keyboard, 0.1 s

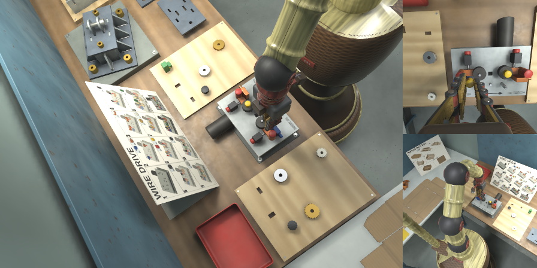R 62 875 322, 1 100 -1, -55 1 83, 16. Camera 1007, -15 94 31, 99 15 0

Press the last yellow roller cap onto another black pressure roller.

> a3 f7 w2 x7
